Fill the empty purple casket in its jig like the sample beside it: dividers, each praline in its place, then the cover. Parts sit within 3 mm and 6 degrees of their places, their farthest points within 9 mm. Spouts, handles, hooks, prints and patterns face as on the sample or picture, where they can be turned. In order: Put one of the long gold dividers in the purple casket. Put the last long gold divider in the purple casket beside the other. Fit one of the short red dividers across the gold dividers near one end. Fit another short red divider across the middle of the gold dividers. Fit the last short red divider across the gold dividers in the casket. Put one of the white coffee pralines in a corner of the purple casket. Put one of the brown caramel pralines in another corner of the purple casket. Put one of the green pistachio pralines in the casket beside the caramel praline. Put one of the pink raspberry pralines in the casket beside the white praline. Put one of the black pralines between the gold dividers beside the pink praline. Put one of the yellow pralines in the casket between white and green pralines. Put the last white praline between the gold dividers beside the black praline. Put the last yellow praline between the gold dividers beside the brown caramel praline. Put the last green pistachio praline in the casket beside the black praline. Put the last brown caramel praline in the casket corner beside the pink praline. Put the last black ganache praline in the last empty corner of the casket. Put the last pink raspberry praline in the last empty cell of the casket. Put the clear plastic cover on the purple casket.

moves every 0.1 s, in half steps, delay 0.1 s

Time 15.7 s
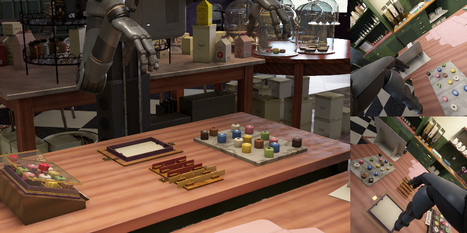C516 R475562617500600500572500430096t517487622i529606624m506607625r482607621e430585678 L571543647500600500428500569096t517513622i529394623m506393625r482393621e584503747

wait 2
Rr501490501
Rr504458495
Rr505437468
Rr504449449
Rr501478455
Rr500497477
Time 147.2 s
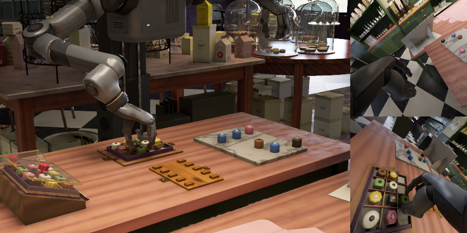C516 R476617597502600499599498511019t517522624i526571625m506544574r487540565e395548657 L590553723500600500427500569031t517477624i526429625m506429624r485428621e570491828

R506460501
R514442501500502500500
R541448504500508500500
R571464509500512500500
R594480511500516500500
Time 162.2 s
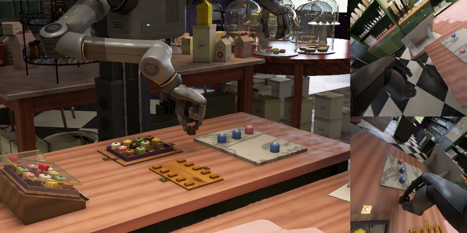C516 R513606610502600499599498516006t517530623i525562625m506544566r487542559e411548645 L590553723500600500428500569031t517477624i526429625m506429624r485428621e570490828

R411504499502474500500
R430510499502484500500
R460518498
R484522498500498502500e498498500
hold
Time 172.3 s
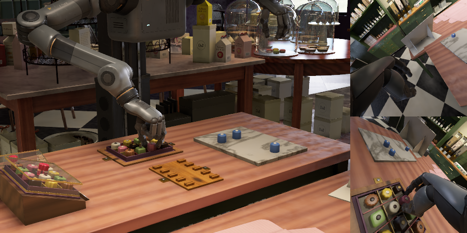C516 R484617603503600499592497460012t516526623i525564625m506544566r487541559e389539658 L590553723500600500427500569031t517477624i526429625m506429624r485428621e570491828

Rt501495500i501505500m500500505r500499504
Rt501496500m500500506r500499505
Ri500502500m500500506r500499505
Rt500499500i500501500m500500504r500500504
R500496500i500501500m500500503
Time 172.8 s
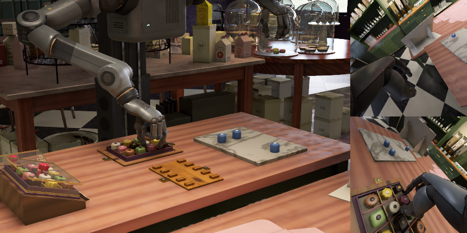C516 R484617603503600500592497460020t517520623i526570625m506544572r487540564e389539658 L590553723500600500427500569031t517477624i526429625m506429624r485428621e570491828

R500486500
R500470500t500502500
R500450500
R500442502
R500452500
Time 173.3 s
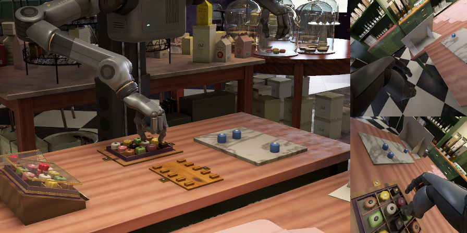C516 R484611603503600499592497460019t517521623i526571625m506544575r487540566e388535657 L590553723500600500427500569031t517477624i526429625m506429624r485428621e570491828

R500468500
hold
hold
hold
hold
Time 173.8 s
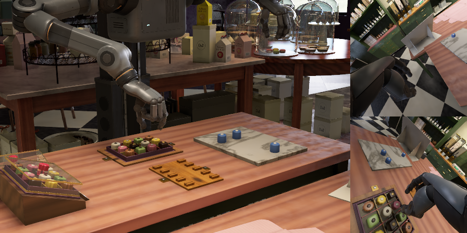C516 R484603603503600500592497460019t517522623i526571625m506544575r487540566e387529657 L590553723500600500428500569031t517477624i526429625m506429624r485428621e570491828

Ri500501500
Rt500495501i501507501m500500507
Rt499483502i502518502m500507526
Rt500475501i503529500m500532544
Rt500474498i503527497m500555540
Rt501481496m500550521
Rt500489497m500533505
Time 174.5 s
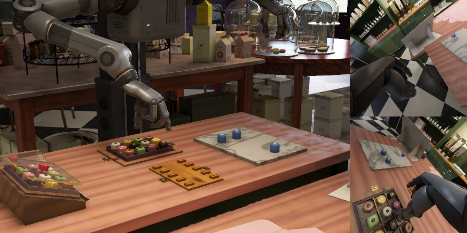C516 R484603603503600500592497460060t517502625i528596627m506561613r487540566e387530657 L590553723500600500427500569031t517477624i526429625m506429624r485428621e570491828

Rm500515500
hold
hold
R490498497t500511502i500495501m500495500
R475498492i499490501m500489500
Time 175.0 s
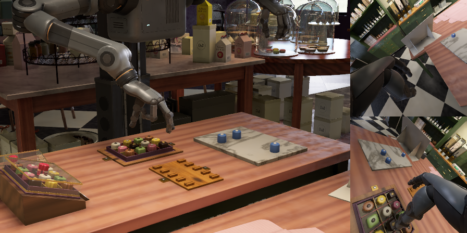C516 R484603603503600500592497460096t517487622i529606624m506606625r487540566e387530657 L590553723500600500427500569031t517477624i526429625m506429624r485428621e570491828

R454500484500502500500t500511501i499489501m500489500
R436500478500504502500t500510500i499488500m500489500
R419500472500508502500t500511500i499489500m500488500
R406500467500510500500t500512500i499489500m500488500
R404500465500510500500t500513500i499489500m500488500
